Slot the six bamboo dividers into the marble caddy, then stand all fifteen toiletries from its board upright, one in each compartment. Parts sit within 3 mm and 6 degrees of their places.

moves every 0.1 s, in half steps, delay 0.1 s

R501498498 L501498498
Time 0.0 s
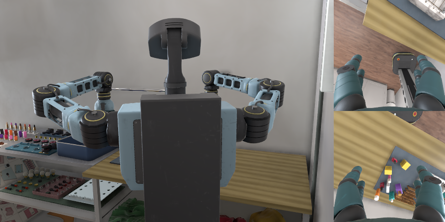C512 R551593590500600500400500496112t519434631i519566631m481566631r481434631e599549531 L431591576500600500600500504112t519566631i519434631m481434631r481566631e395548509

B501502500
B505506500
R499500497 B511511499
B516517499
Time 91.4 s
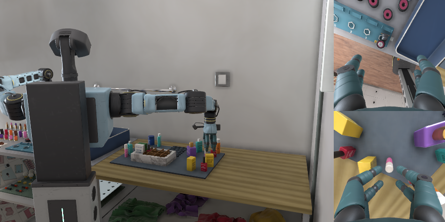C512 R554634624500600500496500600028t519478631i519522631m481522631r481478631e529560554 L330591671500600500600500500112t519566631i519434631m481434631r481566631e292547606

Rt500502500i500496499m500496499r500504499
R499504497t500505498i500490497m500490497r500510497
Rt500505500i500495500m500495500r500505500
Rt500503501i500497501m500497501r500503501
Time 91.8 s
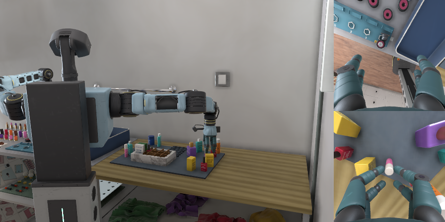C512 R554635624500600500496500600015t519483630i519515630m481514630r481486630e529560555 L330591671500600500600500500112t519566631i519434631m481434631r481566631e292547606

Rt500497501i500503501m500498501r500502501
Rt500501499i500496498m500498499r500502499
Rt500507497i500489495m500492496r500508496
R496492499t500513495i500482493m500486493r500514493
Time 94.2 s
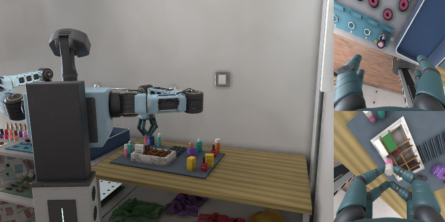C512 R473613626501600500584499554012t519486631i519514631m481506628r481494628e528563573 L330591671500600500600500500112t519566631i519434631m481434631r481566631e292547606

R499512497
hold
hold
R501500498
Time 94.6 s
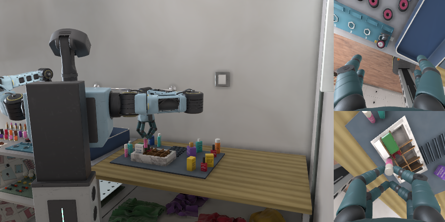C512 R473616626500600500585500553012t519486631i519514631m481506628r481494628e528563573 L330591671500600500600500500112t519566631i519434631m481434631r481566631e292547606

hold
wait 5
R501514498
R501526498
R501536498
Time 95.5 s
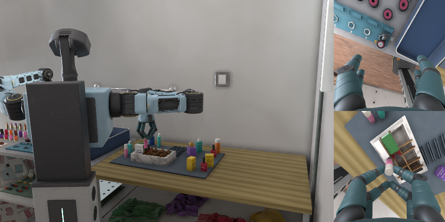C512 R473618626500600500585500553012t519486631i519514631m481506628r481494628e528563573 L330591671500600500600500500112t519566631i519434631m481434631r481566631e292547606

R501536498
R501534498
R501532498
R499538497
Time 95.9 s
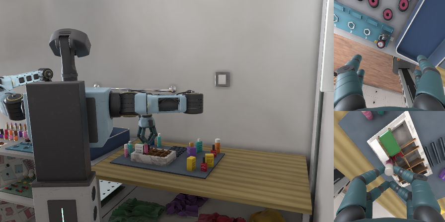C512 R473624626500600500585500553012t519486631i519514631m481506628r481494628e528564573 L330591671500600500600500500112t519566631i519434631m481434631r481566631e292547606

R499544497
R501538498
R501526498
R499512497
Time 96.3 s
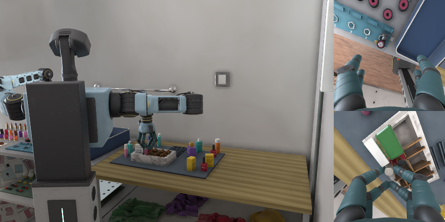C512 R473631626500600500585500553012t519486631i519514631m481506628r481494628e528566574 L330591671500600500600500500112t519566631i519434631m481434631r481566631e292547606

R499504497
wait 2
Rt500507497i500488495m500494497r500506497
R500498500t500502499i500496498m500498499r500502499
Rt500499500i500501500m500501500r500499500
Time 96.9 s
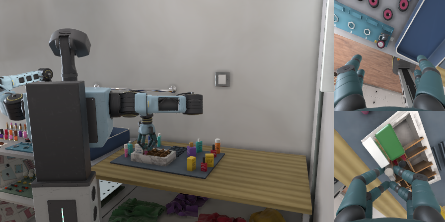C512 R473632626500600500585500553013t519485631i519514631m481506628r481494628e528566574 L330591671500600500600500500112t519566631i519434631m481434631r481566631e292547606

Rt500497500i500503500m500503500r500497500
Rt500495500i500505500m500505500r500495500
R499496497
R499486497t500498500m500507501r500493501
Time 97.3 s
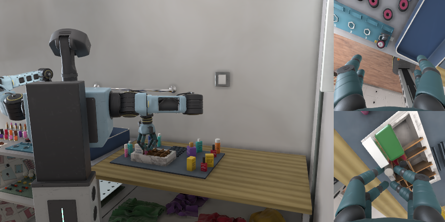C512 R473632626500600500585500553021t519481631i519518631m481510628r481490628e528566574 L330591671500600500600500500112t519566631i519434631m481434631r481566631e292547606

R501472498m500507502r500493502
R505456498499498502500m500507502r500493502
R515448495499496502500t500494500i500506500m500511502r500489502
R542454490500486500500t500492500i500508500m500511501r500489501
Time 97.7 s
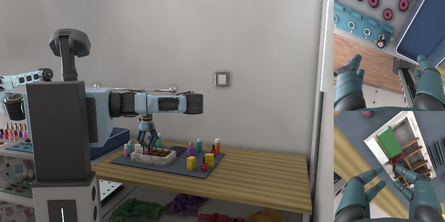C512 R474625626499600500584500554026t519479631i519521631m481519630r481481630e528564572 L330591671500600500600500500112t519566631i519434631m481434631r481566631e292547606

R573468482500474500500r500491501
R607482476500464500500e504478405
R630490472500456500500e496484396
R640496469501452498500
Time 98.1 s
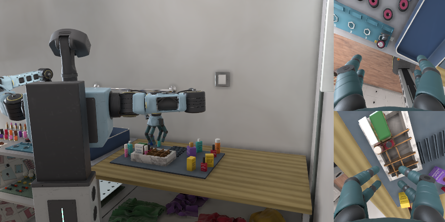C512 R491621623499600500572500570039t519472631i519527631m481527631r481473631e529560556 L330591671500600500600500500112t519566631i519434631m481434631r481566631e292547606

R644502469501450498500
R644506469499450497500
R646506469499450497500
R646508469499450497500e489498462
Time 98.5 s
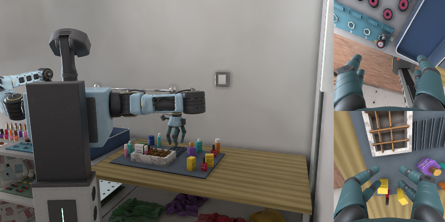C512 R514621618499600500550500587040t519472631i519528631m481527631r481473631e527558544 L330591671500600500600500500112t519566631i519434631m481434631r481566631e292547606

R644510469499450497500
R640512469499452497500
R631512470501456498500
R614512475501462496500
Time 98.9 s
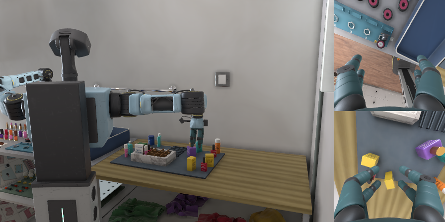C512 R539623613498600500522500598040t519472631i519528631m481527631r481473631e525557539 L330591671500600500600500500112t519566631i519434631m481434631r481566631e292547606

R591514479500468496500
R563522487500476496500
R537530493499486497500
R517532496
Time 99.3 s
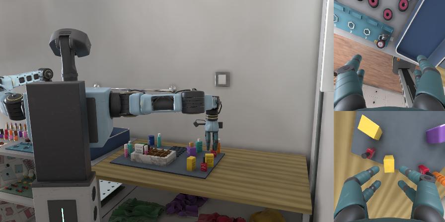C512 R555626610499600500503500600040t519472631i519528631m481527631r481473631e525557540 L330591671500600500600500500112t519566631i519434631m481434631r481566631e292547606

R506526496
R501516498
hold
hold
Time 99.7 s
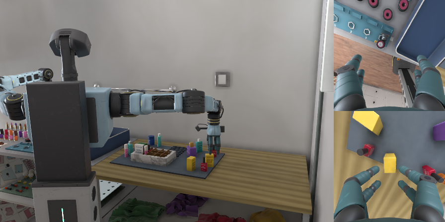C512 R556631609500600500502500600040t519472631i519528631m481527631r481473631e526557542 L330591671500600500600500500112t519566631i519434631m481434631r481566631e292547606

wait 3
R496498499
hold
hold
R498498499
hold
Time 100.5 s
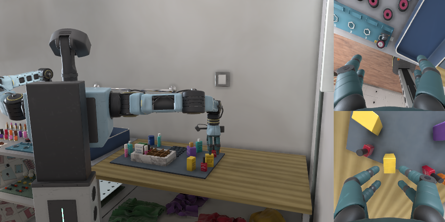C512 R556631610500600500502500600040t519472631i519528631m481527631r481473631e526557542 L330591671500600500600500500112t519566631i519434631m481434631r481566631e292547606

hold
R498506499
R498516499500498500500
R498526499
R499530497e501510503
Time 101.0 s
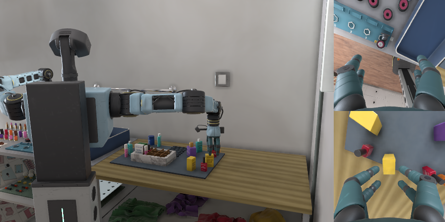C512 R556633610500600500501500600040t519472631i519528631m481527631r481473631e526558543 L330591671500600500600500500112t519566631i519434631m481434631r481566631e292547606

R499526497
R499518497t500505500i500495500m500495500r500506500
R499510497t500511500i500489500m500489500r500512500
R498504499t500511500i500489500m500489500r500512500
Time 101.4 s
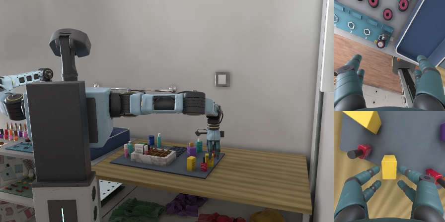C512 R556637610500600499501501600035t519475631i519525631m481525631r481475631e526559543 L330591671500600500600500500112t519566631i519434631m481434631r481566631e292547606

Rt500508500i500492500r500505499
R498500499t500501499i500496498m500498499r500503498
Rt500504498i500491497m500495498r500506497
Rt500507497i500487495m500492496r500509496
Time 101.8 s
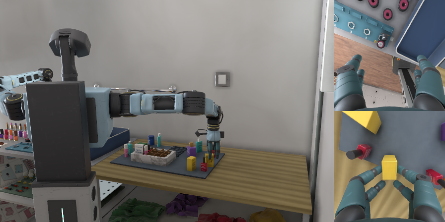C512 R556638610500600500501500600025t519479631i519520631m481516630r481485630e527559543 L330591671500600500600500500112t519566631i519434631m481434631r481566631e292547606

Ri500489496m500493497
R499496497t500509497i500487496m500494498r500507498
R496484499
R489470500501502498500
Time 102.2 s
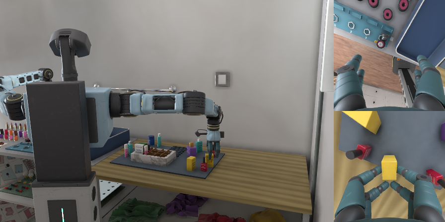C512 R556637610500600499501501600024t519480630i519520631m481508627r481493627e526559543 L330591671500600500600500500112t519566631i519434631m481434631r481566631e292547606

R460456509501506498500r500501500
R427448518500512500500
R393448530500518500500
R371454537500524500500
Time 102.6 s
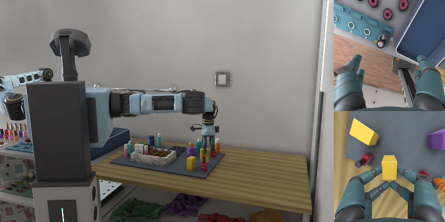C512 R545629613501600500507500600024t519480630i519520631m481508627r481494627e526557541 L330591671500600500600500500112t519566631i519434631m481434631r481566631e292547606

R359458539499526502500
R357460540501526503500e508508529
R357460540501524503500e512514543
R357460540501524503500e514518559
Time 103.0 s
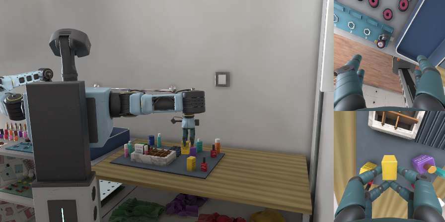C512 R523623620501600500521500598024t519480630i519520631m481508627r481494627e526557543 L330591671500600500600500500112t519566631i519434631m481434631r481566631e292547606

R357460538499524502500
R362462538499524502500
R377470533499522502500
R396480527501518503500
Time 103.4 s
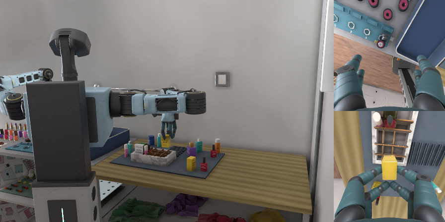C512 R499616627501600500535500594024t519480630i519520631m481508627r481494627e529560555 L330591671500600500600500500112t519566631i519434631m481434631r481566631e292547606

R425500519501514503500
R451516511
R474524505
R491522501
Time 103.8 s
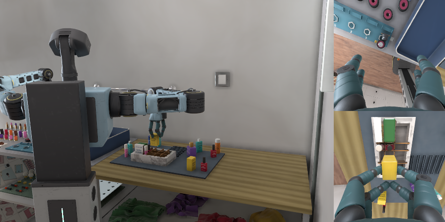C512 R486617631500600500543500590024t519480630i519520631m481508627r481494627e529562567 L330591671500600500600500500112t519566631i519434631m481434631r481566631e292547606

R498516499
hold
hold
R499500497
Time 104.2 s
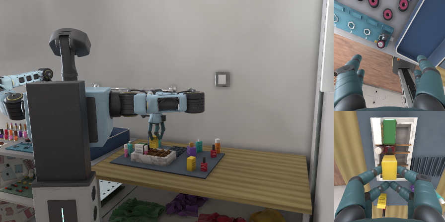C512 R485619631500600500543500591024t519480630i519520631m481508627r481494627e529562568 L330591671500600500600500500112t519566631i519434631m481434631r481566631e292547606

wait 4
R501500498
hold
hold
hold
R501510498503502499500
R501522496
R500530496
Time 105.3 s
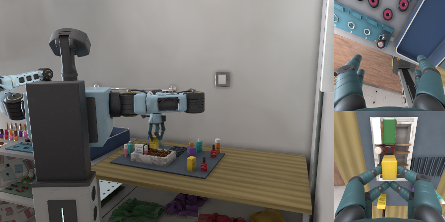C512 R485620631500600500543500590024t519480630i519520631m481508627r481494627e529562567 L330591671500600500600500500112t519566631i519434631m481434631r481566631e292547606

R499532497502500501500
R499532497
R501532498
R501536498t500508498i500486495
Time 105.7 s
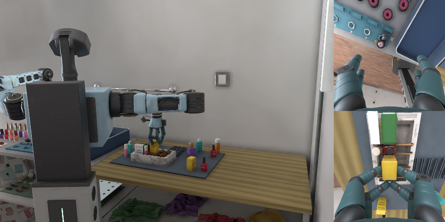C512 R486627631500600501543499590024t519480630i519520631m481508627r481494627e529562567 L330591671500600500600500500112t519566631i519434631m481434631r481566631e292547606

R499540497
R499536497
R501524498
R501512498
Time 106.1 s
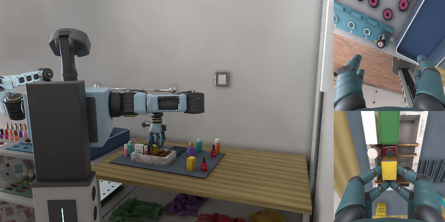C512 R486633631500600501543499590024t519480631i519520631m481508627r481494627e529563568 L330591671500600500600500500112t519566631i519434631m481434631r481566631e292547606

R499504497
hold
hold
hold
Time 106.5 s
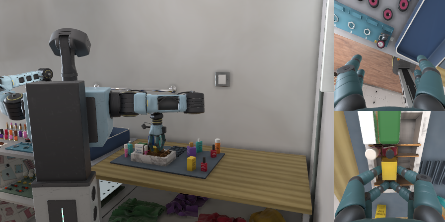C512 R486634631500600501543499590024t519480631i519520631m481508627r481494627e529563568 L330591671500600500600500500112t519566631i519434631m481434631r481566631e292547606

Rt500504499i500493498
R501498498t500499500i500501500m500499500r500499500
Rt500498500i500502500m500502500r500498500
Rt500496500i500504500m500505500r500496500
Rt500494500i500506500m500511502r500488502
R499496497t500496500m500513503r500486503
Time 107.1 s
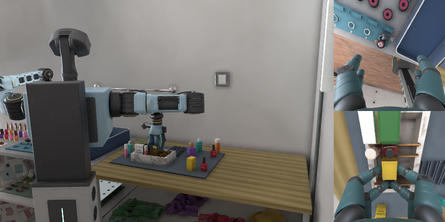C512 R486634631500600501543499590031t519477631i519524631m481511627r481491627e529563568 L330591671500600500600500500112t519566631i519434631m481434631r481566631e292547606

R499486497i500501500m500511503r500487503
R501474498m500508502r500491502
R509460493m500505501
R521452484500498500500t500504500i500495500m500497501r500503501
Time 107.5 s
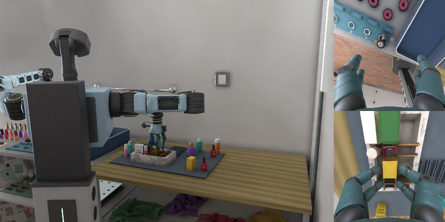C512 R486631630500600501543499590036t519474631i519526631m481523631r481477630e529563567 L330591671500600500600500500112t519566631i519434631m481434631r481566631e292547606

R551458468500496500500
R578468450500494500500t500504500i500495500m500496500
R603480436498494499500t500501500i500498500m500497499r500502499e490480391
R615486428498494499500t500505499i500493498m500492498r500507498e479484390
